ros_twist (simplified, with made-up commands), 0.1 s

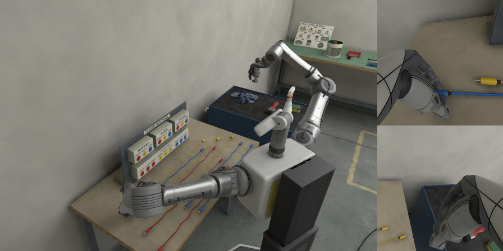R 595 -352 463, 5 16 -99, 96 -29 0, 9, tips 17 32 122, 18 69 124, 6 47 80, -10 43 72. L 407 552 21, 21 -28 -94, -63 -77 10, 1, tips 18 -38 122, 19 -62 124, 7 -49 67, -12 -47 61. Base. Camera -556 825 1171, 71 -45 -54, -53 -85 1

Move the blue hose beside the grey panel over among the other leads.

right_twist: {linear: {x: 0.000, y: 0.000, z: 0.000}, angular: {x: 0.00, y: 0.00, z: 0.00}}
right_gripper: {position: 0.009}
right_thumb: {thumb_x: 0.000, thumb_y: 0.000, thumb_z: 0.000}
right_index: {index_x: 0.000, index_y: 0.000, index_z: 0.000}
right_middle: {middle_x: 0.000, middle_y: 0.000, middle_z: 0.000}
right_ring: {ring_x: 0.000, ring_y: 0.000, ring_z: 0.000}
left_twist: {linear: {x: -0.011, y: 0.025, z: -0.054}, angular: {x: 0.00, y: 0.00, z: 0.00}}
left_gripper: {position: 0.000}
left_thumb: {thumb_x: 0.000, thumb_y: 0.000, thumb_z: 0.000}
left_index: {index_x: 0.000, index_y: 0.000, index_z: 0.000}
left_middle: {middle_x: 0.000, middle_y: 0.000, middle_z: 0.000}
left_ring: {ring_x: 0.000, ring_y: 0.000, ring_z: 0.000}
cmd_vel: {linear: {x: 0.000, y: 0.000}, angular: {z: 0.00}}
